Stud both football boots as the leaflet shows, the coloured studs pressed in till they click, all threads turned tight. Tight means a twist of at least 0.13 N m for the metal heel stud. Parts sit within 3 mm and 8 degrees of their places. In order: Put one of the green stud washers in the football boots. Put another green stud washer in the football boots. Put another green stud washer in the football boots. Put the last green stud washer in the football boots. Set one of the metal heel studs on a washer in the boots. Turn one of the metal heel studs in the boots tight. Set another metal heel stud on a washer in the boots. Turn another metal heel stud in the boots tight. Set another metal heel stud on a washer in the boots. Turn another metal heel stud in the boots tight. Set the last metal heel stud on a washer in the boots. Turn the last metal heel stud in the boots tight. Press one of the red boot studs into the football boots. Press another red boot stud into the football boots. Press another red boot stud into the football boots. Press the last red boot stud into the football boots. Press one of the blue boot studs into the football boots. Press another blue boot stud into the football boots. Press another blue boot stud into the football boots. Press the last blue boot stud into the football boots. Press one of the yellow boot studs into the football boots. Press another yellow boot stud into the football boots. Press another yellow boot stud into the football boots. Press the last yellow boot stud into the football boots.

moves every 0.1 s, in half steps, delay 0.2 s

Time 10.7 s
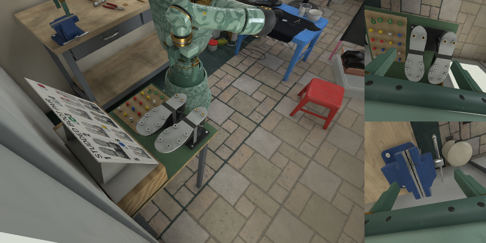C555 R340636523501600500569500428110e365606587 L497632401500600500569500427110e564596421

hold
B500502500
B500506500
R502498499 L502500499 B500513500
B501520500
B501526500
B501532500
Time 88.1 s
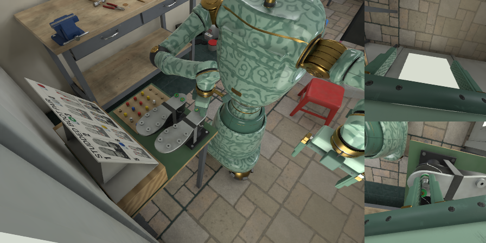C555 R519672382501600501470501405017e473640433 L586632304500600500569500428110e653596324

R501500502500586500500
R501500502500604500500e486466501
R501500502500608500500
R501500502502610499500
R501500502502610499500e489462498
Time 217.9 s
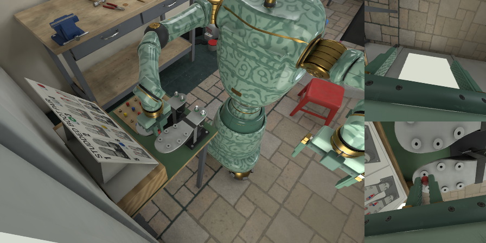C555 R475664352501600501568499573014e473611425 L586633304500600500569500428110e653596324

hold
hold
R500516500
R500532500
R500534500
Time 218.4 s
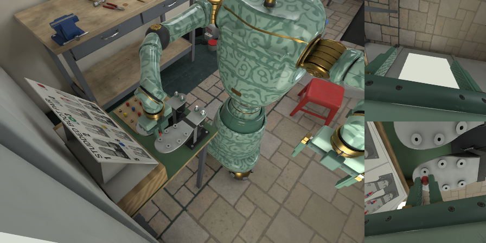C555 R476664351500600500568500573014e474611424 L586632304500600500569500428110e653596324

R500526500
R500518500
R501514502
R501514502
R500516500
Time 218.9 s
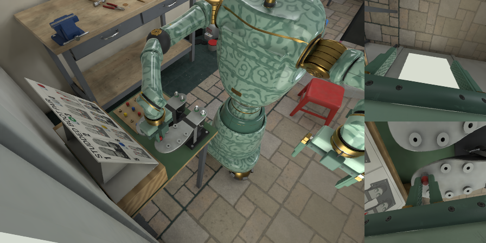C555 R476672351501600500568500573014e474616423 L586632304500600500569500428110e654596324

R500516500
R500520500
R500520500
R500518500
R500506500
R500496500
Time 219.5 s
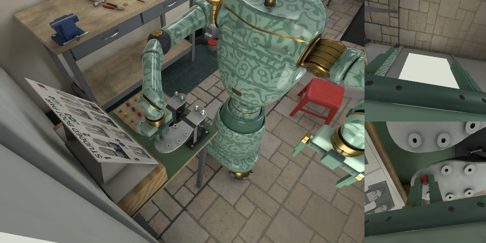C555 R476673351500600500568500573014e475617423 L586632305500600500569500428110e653596324

R500494500
hold
hold
hold
R500492500500500500510
hold
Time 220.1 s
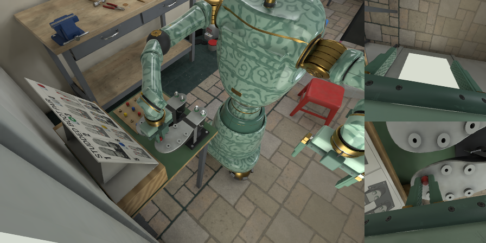C555 R476673351501600500568499573014e474617424 L586632304500600500569500428110e654596324

hold
R501500502
R501498502
R501482502
R498462504
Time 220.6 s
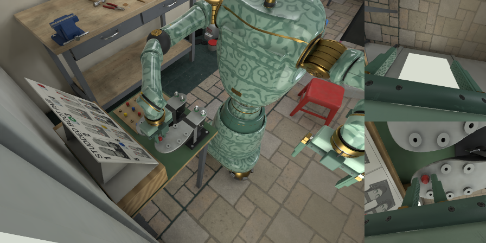C555 R476672351501600500568499573024e474616423 L586632304500600500569500428110e654596324

R483448525
R467446549500500500504e460462547
R452466570
R442488583
R438502588
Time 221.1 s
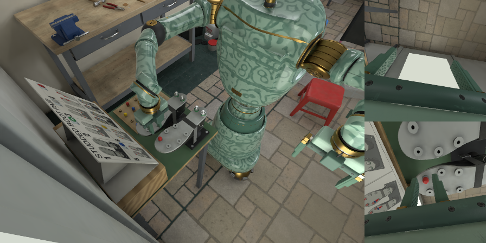C555 R471662357500600500568500573028e470610428 L586633304500600500569500428110e654596324

R439506589
R439508589
R439512589
R439522589
R443534584
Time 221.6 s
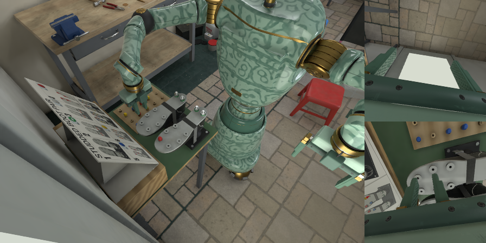C555 R455662380500600500568500573028e457610451 L586632304500600500569500428110e654596324

R447546576
R449558572
R452564570
R454568569
R454568566
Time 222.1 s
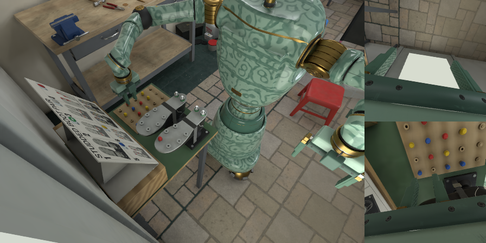C555 R439674401501600500568499574028e453617471 L586632304500600500569500428110e654596324

R456566565
R461560558
R467552549
R476538532
R489524518
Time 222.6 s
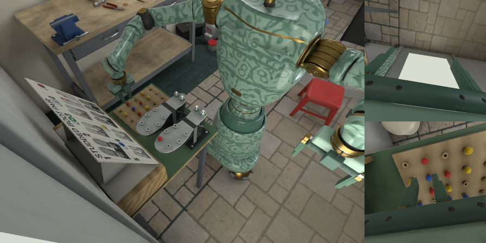C555 R428692417501600500568499573028e454626483 L586632304500600500569500428110e654596324

R498512507
hold
hold
hold
R500514500
R500530500
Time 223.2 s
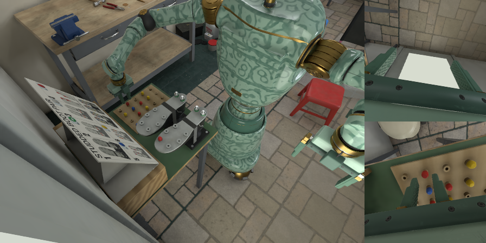C555 R425697421501600500568499573028e455629486 L586632304500600500569500428110e654596324

R500532500
R501522502
R501512502
R500508500
R500504500
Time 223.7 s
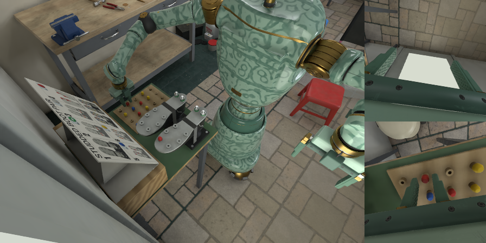C555 R425703421501600500568499573028e455631485 L586633304500600500569500428110e653596324

hold
R501498502500500500472
hold
hold
hold
hold
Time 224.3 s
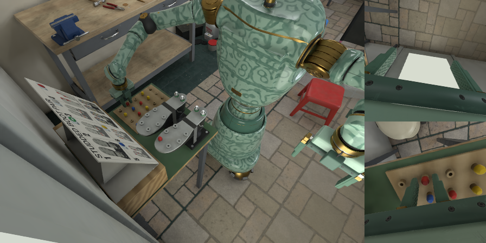C555 R425704421501600500568499573028e455632485 L586632304500600500569500428110e653596324

hold
hold
R500490500
R502476499
R510452493
R517432483
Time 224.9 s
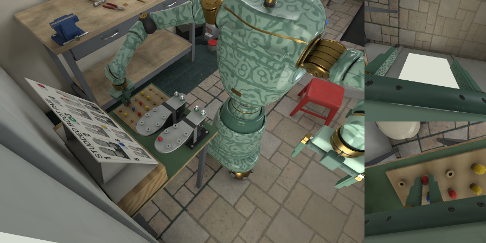C555 R425703421501600500568499573014e455631485 L586632304500600500569500428110e654596324

R532428466
R545430450e493466473
R552432442e492464462
R553432441
R555432443
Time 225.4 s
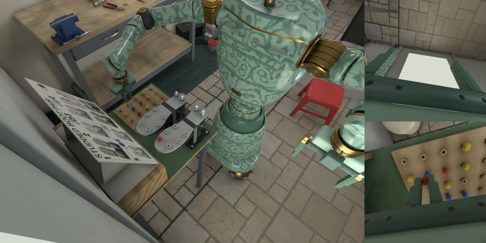C555 R432687414500600500568500573014e454624483 L586632304500600500569500428110e654596324

R556432441
R558438437
R560448433
R565460430
R568474428
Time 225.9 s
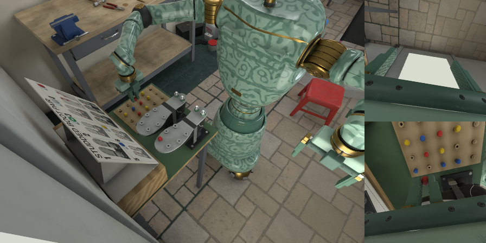C555 R447669398501600500568499573014e453615470 L586632304500600500569500428110e653596324

R570484424
R569488425
R570492424
R569494425
R564502431
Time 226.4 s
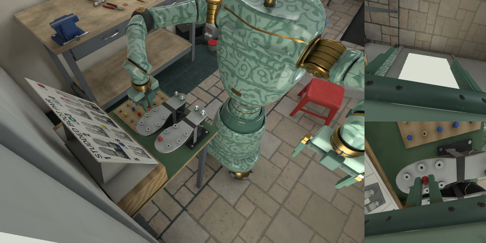C555 R465663378501600501568499573014e457610450 L586633304500600500569500428110e653596324

R553508444
R538510460
R522508476
R510504490
hold
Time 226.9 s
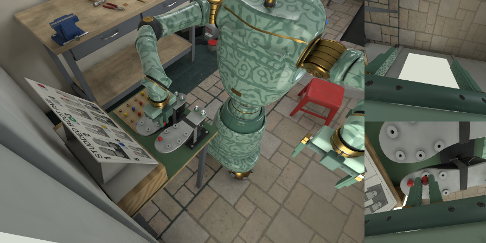C555 R480664362501600501568499573014e466610433 L586633304500600500569500428110e653596324

hold
R500498503
R500500503
R498516501
R498530501
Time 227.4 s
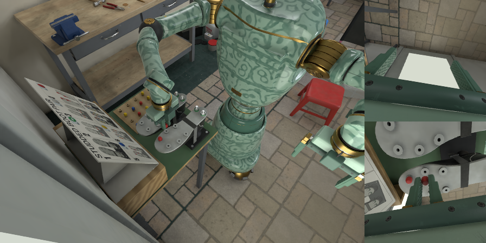C555 R481664360501600500568499573014e467610432 L586632304500600500569500428110e653596324

R501532502
R501524502
R501518502
R500516500
R500516500
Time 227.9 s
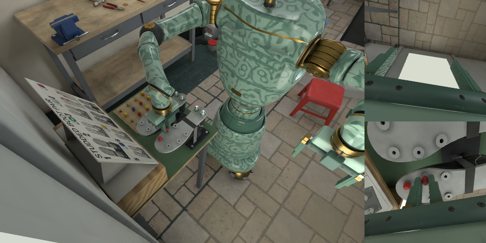C555 R481671361501600500568499573014e467614432 L586633304500600500569500428110e654596324

R501516502
R501516502
R501520502
R500520500
R500518500
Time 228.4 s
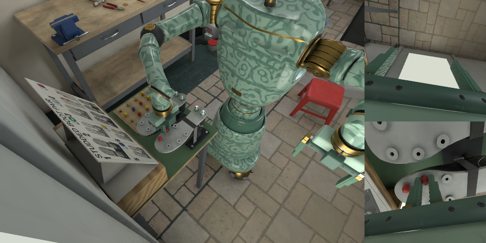C555 R481673361500600500568500573014e467616432 L586632305500600500569500428110e653596324

R500508500
R500496500500500500500
R500494500
hold
hold
hold
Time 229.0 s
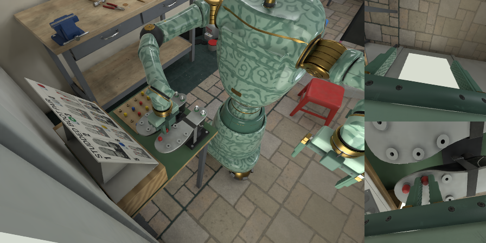C555 R481673361501600500568499573014e467616432 L586633304500600500569500428110e654596324

R500494500500500500510
hold
hold
R501498502
R501496502
R501482502
